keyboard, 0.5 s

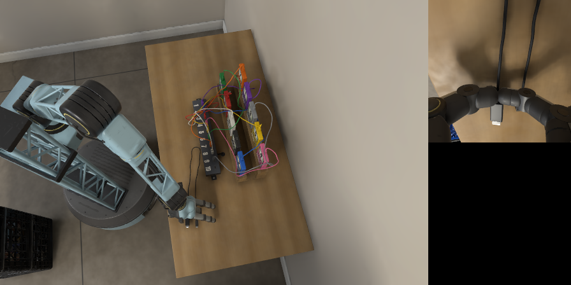R -118 1403 184, 12 98 -13, 99 -12 6, 0, tips 0 -13 157, 30 112 167, 0 7 159, -30 110 168. Base. Camera 1420, 0 94 35, 100 0 0

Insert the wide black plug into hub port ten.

> r13 l4 thumb 0 -1 1 index 0 -4 1 middle 0 1 1 ring 0 -4 2
